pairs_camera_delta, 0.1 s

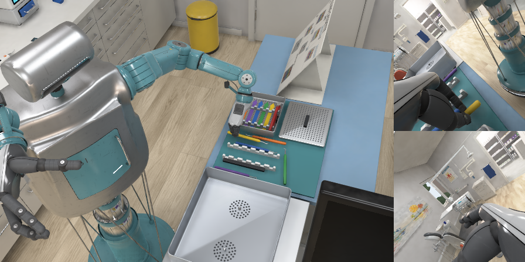R -222 104 639, 95 24 -18, -30 80 -52, 96, tips 15 -12 123, 21 106 124, 4 106 125. L 153 7 1570, 9 67 74, 37 -71 60, 0, tips 15 -36 125, 16 -55 126, 7 -44 67. Base. Camera 1233, -9 -66 -75

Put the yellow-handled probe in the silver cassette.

R: position x=+0 y=+0 z=+0 | L: position x=-2 y=-17 z=-19 rotation rx=-0.1 ry=+0.0 rz=+0.0 thumb thumb_x=+1 thumb_y=-13 thumb_z=-5 index index_x=+2 index_y=+14 index_z=-5 middle middle_x=+0 middle_y=+0 middle_z=-2 | base forward=+0 left=+0 turn_left=+0.0
